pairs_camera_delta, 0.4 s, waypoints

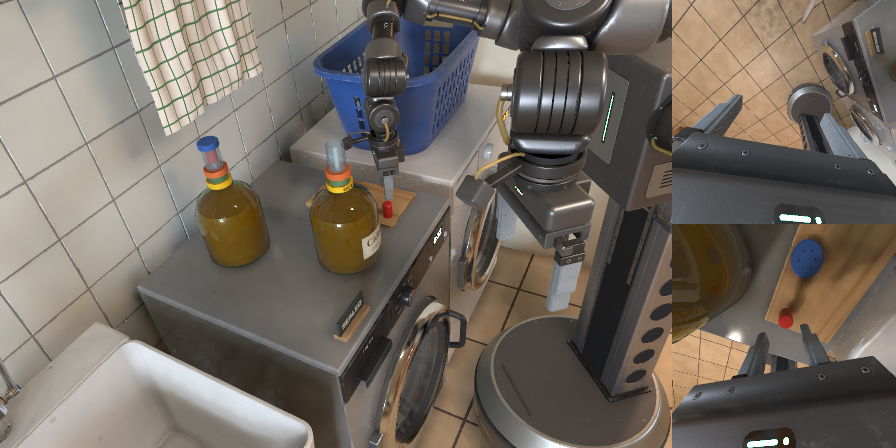R 125 -88 1294, 12 77 63, -11 -62 78, 45. L 221 43 602, 12 77 63, -20 -60 77, 110. Base. Camera 857, -12 -77 -63

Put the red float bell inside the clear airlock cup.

R: position x=+3 y=+30 z=+28 rotation rx=+0.0 ry=+0.1 rz=+0.1 | L: position x=+0 y=+0 z=+0 | base forward=+0 left=+0 turn_left=+0.0
